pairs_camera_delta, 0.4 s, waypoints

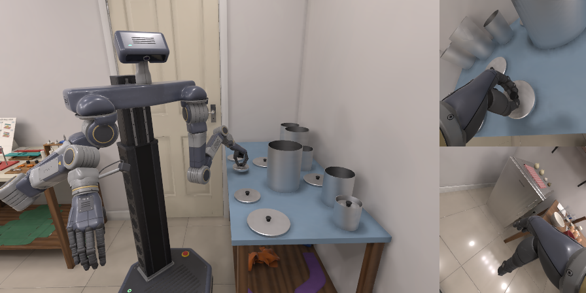R -308 256 605, 3 94 33, 40 29 -87, 96, tips 15 -12 123, 21 106 124, 4 106 125, -13 107 122, -28 104 102. L 125 106 1403, 3 94 33, -97 11 -22, 13, tips 16 -35 123, 23 -62 125, 6 -62 124, -10 -40 61, -21 -40 56. Base. Camera 1378, -3 -94 -33

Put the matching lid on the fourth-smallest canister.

R: position x=+0 y=+0 z=+0 thumb thumb_x=+0 thumb_y=+0 thumb_z=+0 | L: position x=-1 y=-5 z=-76 rotation rx=-0.1 ry=+0.1 rz=+0.0 grip=-13 thumb thumb_x=+1 thumb_y=-14 thumb_z=-4 index index_x=-1 index_y=+7 index_z=-2 middle middle_x=+0 middle_y=+6 middle_z=-3 ring ring_x=+0 ring_y=-1 ring_z=-4 little little_x=+0 little_y=-1 little_z=-3 | base forward=-1 left=+0 turn_left=+0.1
